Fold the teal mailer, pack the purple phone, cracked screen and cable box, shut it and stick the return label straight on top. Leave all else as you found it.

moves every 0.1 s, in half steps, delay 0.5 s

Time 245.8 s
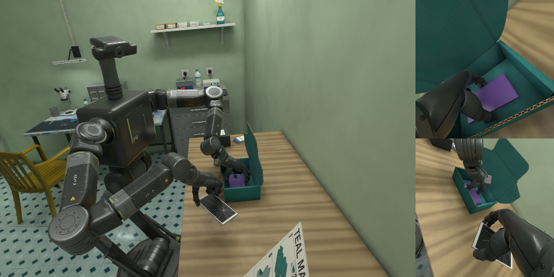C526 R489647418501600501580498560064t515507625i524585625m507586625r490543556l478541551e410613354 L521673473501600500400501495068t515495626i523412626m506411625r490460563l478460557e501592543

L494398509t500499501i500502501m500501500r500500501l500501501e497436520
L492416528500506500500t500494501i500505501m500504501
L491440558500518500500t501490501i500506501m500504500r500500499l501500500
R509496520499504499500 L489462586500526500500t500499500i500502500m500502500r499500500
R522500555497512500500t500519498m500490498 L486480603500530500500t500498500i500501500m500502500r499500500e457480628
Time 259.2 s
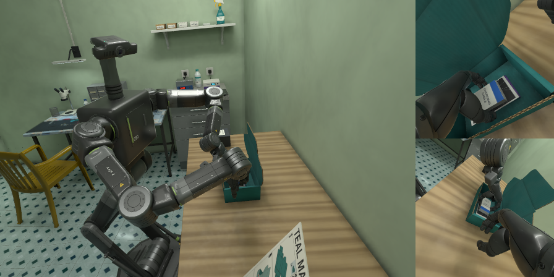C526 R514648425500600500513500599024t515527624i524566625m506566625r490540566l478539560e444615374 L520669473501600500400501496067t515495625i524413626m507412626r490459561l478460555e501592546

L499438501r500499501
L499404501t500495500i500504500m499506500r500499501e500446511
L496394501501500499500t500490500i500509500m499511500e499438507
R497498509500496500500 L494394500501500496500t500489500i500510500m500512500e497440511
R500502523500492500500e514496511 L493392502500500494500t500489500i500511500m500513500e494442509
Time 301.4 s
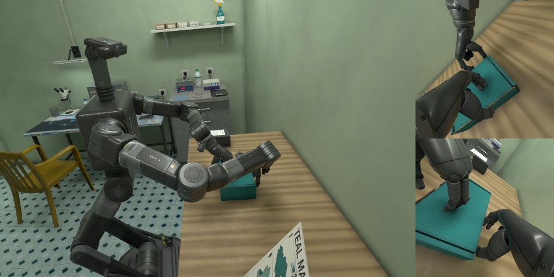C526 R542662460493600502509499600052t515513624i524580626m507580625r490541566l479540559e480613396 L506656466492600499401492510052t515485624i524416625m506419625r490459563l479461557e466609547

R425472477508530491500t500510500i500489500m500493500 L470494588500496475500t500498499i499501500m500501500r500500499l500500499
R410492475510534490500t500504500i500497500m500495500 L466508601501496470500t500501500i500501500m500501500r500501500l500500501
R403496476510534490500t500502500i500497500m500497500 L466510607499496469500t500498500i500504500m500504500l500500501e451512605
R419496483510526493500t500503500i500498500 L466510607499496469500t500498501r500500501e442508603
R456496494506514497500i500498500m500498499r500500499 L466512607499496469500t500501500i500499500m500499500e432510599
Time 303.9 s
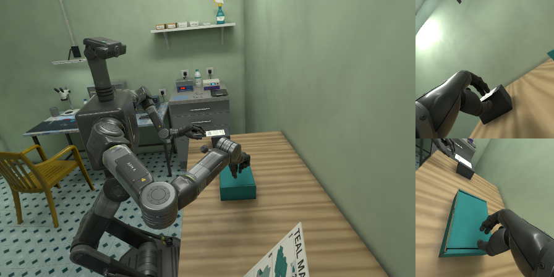C526 R519647454505599511540488591020t515529624i523564626m506564626r490540566l478539560e461608366 L477657575585552505448585497017t515469625i523437626m506437625r490460566l479461559e387600615

hold
R503500497
hold
hold
hold
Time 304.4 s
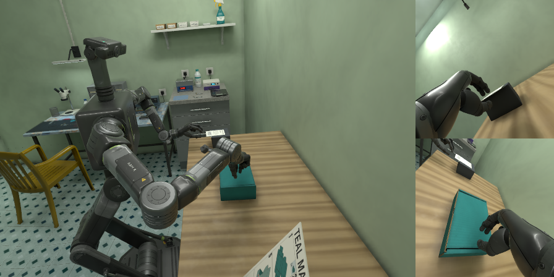C526 R519647454505599511540488591020t515529624i523564626m506564626r490540566l478539560e461608367 L476658580588547506453588497017t515469625i523437626m506437625r490460566l479461559e386600615

L514500500
L527500501
L534500502
L533500501
L531498502
L530498501e524504498
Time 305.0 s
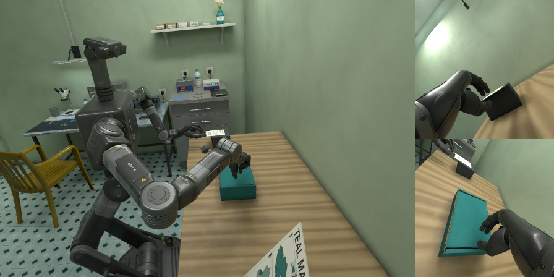C526 R520648454505599511540488591020t515529624i523564626m506564626r490540566l478539560e461608367 L476658580588547506453588497017t515469625i523437626m506437625r490460566l479461559e386600615

L518498501e518502498
L508498500
hold
Lt500495500i500504500m500503500
Lt500493500i500506500m500505500
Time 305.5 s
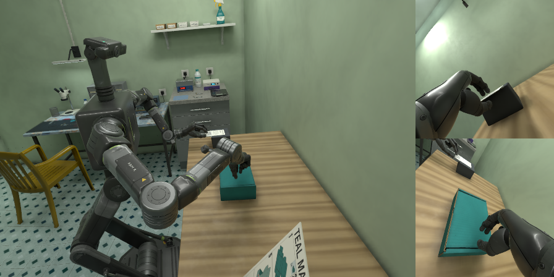C526 R520648454505599511540488591020t515529624i523564626m506564626r490540566l478539560e461608367 L484658580588547506453588497017t515469625i523437626m506437625r490460566l479461559e390602615

Lt500493500i500506500m500505500
Lt500493500i500506500m500505500
Lt500494500i500506500m500505500
Lt500495499i500506499m500505500
Lt500497499i500502499m500506500
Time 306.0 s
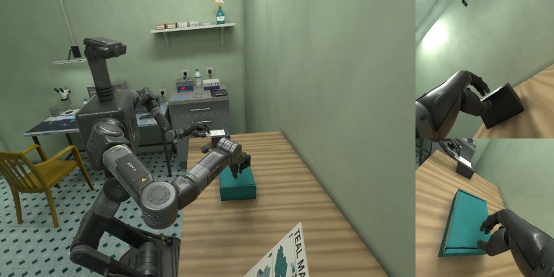C526 R520648454505599511540488591020t515529624i523564626m506564626r490540566l478539560e461608367 L486658580588547506453588497016t515469625i523438626m506437625r490460566l479461559e392602615

Lt501492497i499505498m500502498
Lt501487495i498507497m499504497r500500497l500500498
Lt502482494i498509497m499506496l501500497
Lt502485494m499507496r500500497
Lt502486495i498510496r500500497l501499497
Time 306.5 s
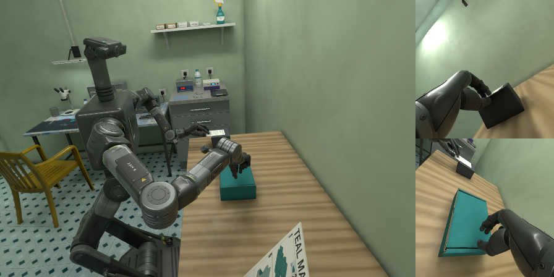C526 R520647454505599511540488591020t515529624i523564626m506564626r490540566l478539560e461608367 L486658580588547506453588497001t515461626i524445627m507445626r490460566l479461559e392602615

Lm499508496r500500497
Lr500500497l500500498
Lr500500497l500500498
hold
L500500500r500499498l500499498
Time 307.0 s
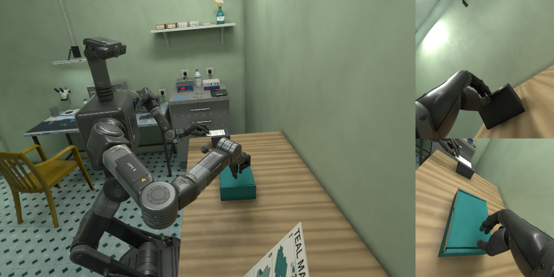C526 R520647454505599511540488591020t515529624i523564626m506564626r490540566l478539560e461608367 L486658580588547506454589497000t515458624i524445626m506445625r490460563l479461557e392602615

L503482500
L506462500
L508448500t501487495m500506497r499499499l500499499
L506440500
L500430500
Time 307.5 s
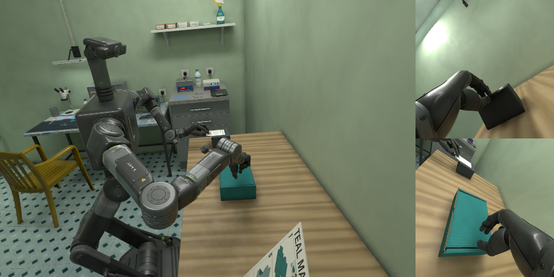C526 R520648454505599511540488591020t515529624i523564626m506564626r490540566l478539560e461608367 L486658580588546506454589497000t515458624i524446626m505445625r490460559l479460553e392602615

L494418497r500499499
L494420486
L498426468
L506444442
L516460418
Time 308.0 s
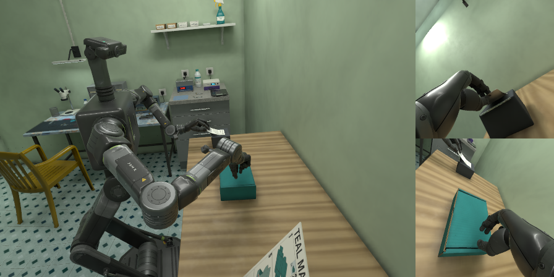C526 R520648454505599511540488591020t515529624i523564626m506564626r490540566l478539560e461608367 L488649581588547506453588497000t515457624i524447625m506446625r490458557l478458552e388598616

L521474403
R501500499 L521478398e588540493
L520478396
L521478395
L524484398
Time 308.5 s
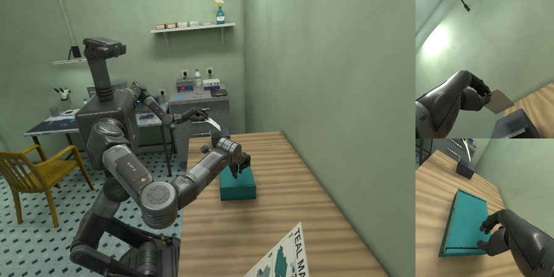C526 R520647454505599511540488591020t515529624i523564626m506564626r490540566l478539560e461608367 L487631575588547506453588497000t515457624i524447625m506446625r490458556l478458551e382592616

L524490398500502500500e612548456
L527494401e612546444
L528498399500502500500e606546433
L531504399499502499500e596548426
L532510400500504500500e588544421
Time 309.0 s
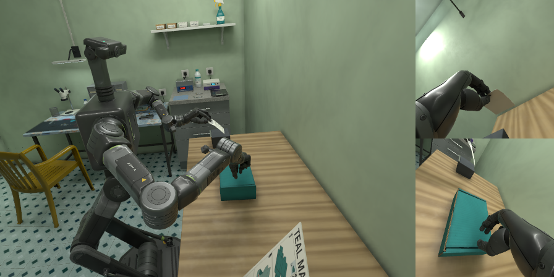C526 R520648454505599511540488591020t515529624i523564626m506564626r490540566l478539560e461608367 L492625549588547506453588497000t515457624i524447625m506446625r490458556l478458551e403602614

L534514402500504500500e578540417
L534514402e571536413
L534514402499504499500e562532410
L534518402e554528410
L532518403500504500500e547524409
